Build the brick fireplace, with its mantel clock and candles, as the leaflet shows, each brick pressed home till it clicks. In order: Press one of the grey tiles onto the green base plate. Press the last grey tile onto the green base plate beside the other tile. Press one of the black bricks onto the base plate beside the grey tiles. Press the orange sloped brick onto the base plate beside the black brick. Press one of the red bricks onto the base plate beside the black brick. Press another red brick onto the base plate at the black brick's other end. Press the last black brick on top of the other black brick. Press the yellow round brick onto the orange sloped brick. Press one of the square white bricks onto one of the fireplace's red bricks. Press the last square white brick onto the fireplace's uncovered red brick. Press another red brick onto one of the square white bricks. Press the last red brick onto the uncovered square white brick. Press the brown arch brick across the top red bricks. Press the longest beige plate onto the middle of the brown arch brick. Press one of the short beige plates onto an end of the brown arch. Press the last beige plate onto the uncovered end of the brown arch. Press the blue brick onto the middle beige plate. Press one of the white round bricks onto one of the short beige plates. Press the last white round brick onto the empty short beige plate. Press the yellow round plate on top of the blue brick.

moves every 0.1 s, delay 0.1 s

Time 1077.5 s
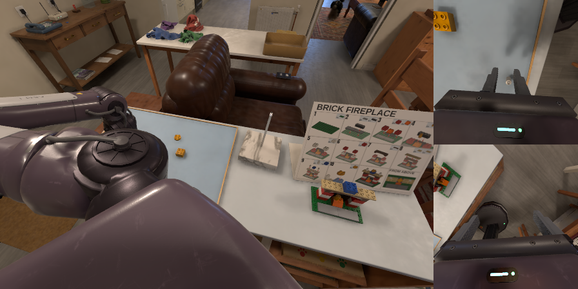C550 R630574230504600501552499414110e587499166 L429644337500600500473500404030e397539281 E554550

L480509501e504484507
L492508500e503493509
L497504499
L499501498
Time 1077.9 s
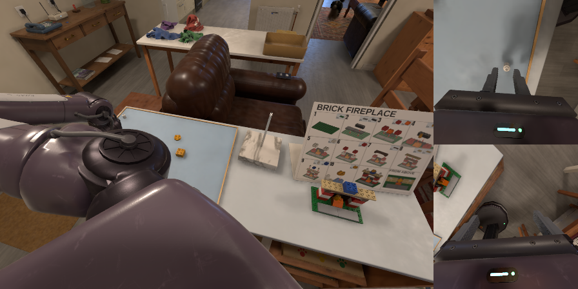C550 R630574230504600501552499414110e587499166 L419649337500600500473500404030e398532283 E554550

hold
hold
hold
hold
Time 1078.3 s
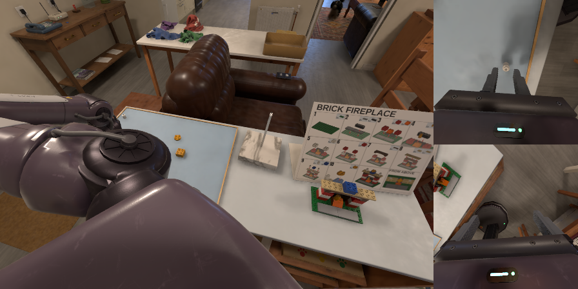C550 R630574230504600501552499414110e587499166 L419649337500600500473500404030e398532283 E554550

L501499499
L502499498
L502499498
hold
hold
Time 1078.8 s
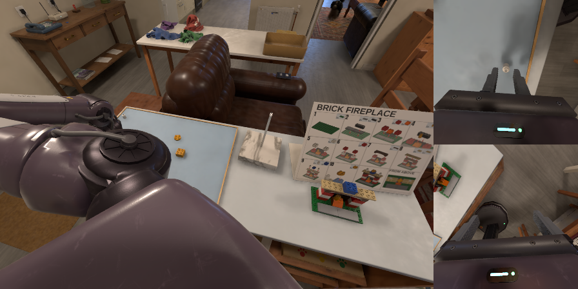C550 R630574230504600501552499414110e587499166 L420649337500600500473500404030e398532283 E554550

L499500499
L499504499e501499505
L500509499e502498510
L500511499e502499512
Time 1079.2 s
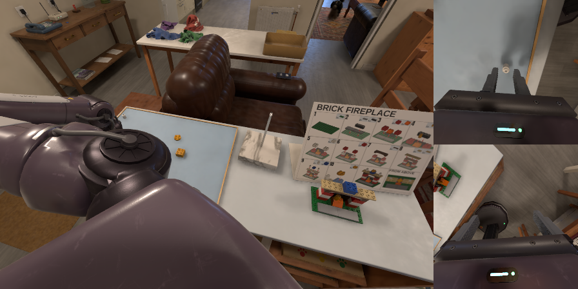C550 R630574230504600501552499414110e587499166 L420651337500600500473500404030e399532284 E554550

L499511499e502500511
L499509498e501500507
L500506499
L500502499
